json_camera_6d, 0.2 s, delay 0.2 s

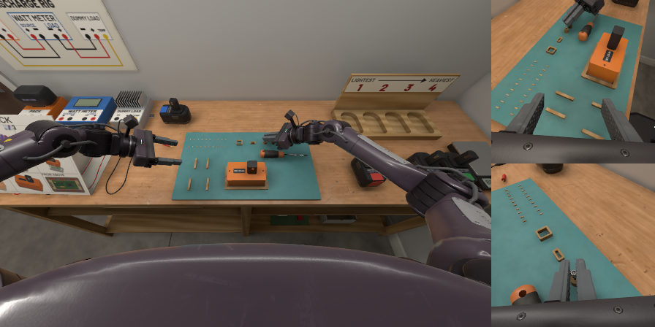R 89 -113 766, -71 -4 70, 49 -74 46, 7. L -233 -38 597, 74 9 67, 35 80 -49, 73. Base. Head 0 58. Camera 1529, 0 -53 -85
{"right": {"position": [0.089, -0.113, 0.766], "rotation": [-0.498, -0.669, -0.552, 0.491, -0.742, 0.456], "gripper": 0.007}, "left": {"position": [-0.233, -0.038, 0.597], "rotation": [0.577, -0.596, -0.558, 0.346, 0.798, -0.493], "gripper": 0.073}, "base": [0.000, 0.000, 0.000], "head": [-0.003, 1.012]}

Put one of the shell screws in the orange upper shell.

{"right": {"position": [0.080, -0.066, 0.693], "rotation": [-0.552, -0.563, -0.615, 0.277, -0.820, 0.501], "gripper": 0.005}, "left": {"position": [-0.233, -0.037, 0.597], "rotation": [0.577, -0.596, -0.558, 0.347, 0.798, -0.493], "gripper": 0.073}, "base": [0.000, 0.000, 0.000], "head": [-0.006, 1.011]}
